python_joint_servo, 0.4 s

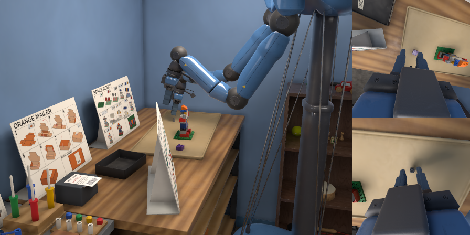R joints 24 31 56 8 -76 -36, 620 -418 66, 23 5 -97, 20 -98 0, 28. L joints -13 22 107 0 -114 11, 566 102 267, 25 -6 -97, -4 -100 5, 30. Torso joints 786. Base. Camera 251 1839 706, 15 -95 -28, -99 -15 0
right.servo_j([0.412, 0.537, 0.977, 0.145, -1.318, -0.634])
right.gripper.move(0.028)
left.servo_j([-0.229, 0.389, 1.871, 0.002, -1.995, 0.199])
left.gripper.move(0.030)
torso.move(0.786)
base.move(0.000, 0.000, 0.000)

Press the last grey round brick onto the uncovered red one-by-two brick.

right.servo_j([0.418, 0.555, 0.899, 0.159, -1.268, -0.710])
left.servo_j([-0.229, 0.390, 1.869, 0.002, -1.995, 0.200])
